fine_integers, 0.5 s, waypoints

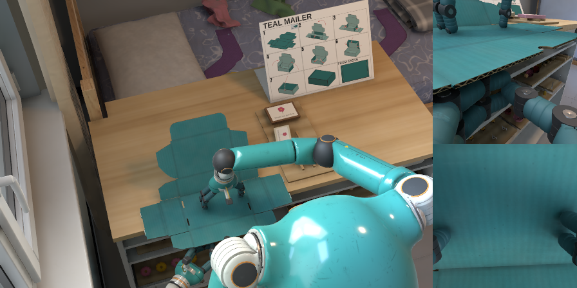R 433 165 820, 14 2 -99, -1 100 2, 103, tips 0 -61 146, 12 59 147, -12 59 147. L 306 244 769, 65 -76 -6, -76 -65 0, 0, tips 0 5 145, 12 -3 146, -12 -2 146. Base. Camera -610 433 2374, 63 -15 -76, -28 -96 -3
43270,16479,81963,-120,30036,272,10339,0,-6119,14557,1152,5912,14662,-1151,5948,14690,30585,24395,76897,17633,-8133,16668,0,0,537,14469,1151,-304,14573,-1151,-232,14627,0,0,0

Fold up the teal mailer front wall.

43277,16356,80661,-132,30020,181,10458,0,-6059,14613,1151,6210,14662,-1151,5935,14684,30564,24303,77508,17646,-8305,16446,0,0,542,14365,1151,-246,14511,-1152,-231,14549,2,2,1
